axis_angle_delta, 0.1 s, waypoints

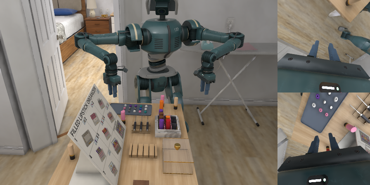R 318 -419 134, 0 0 -100, 92 39 0, 33. L 447 104 128, -1 0 -100, -100 -4 1, 33. Base. Camera 1511 -634 736, -86 27 -44, 30 95 -1

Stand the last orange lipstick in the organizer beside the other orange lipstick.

right position: 0.0 0.0 0.0; rotation: -0.02 0.44 0.90 0.6
left position: 0.0 -0.1 0.1
base: 0.4 -4.7 -0.1
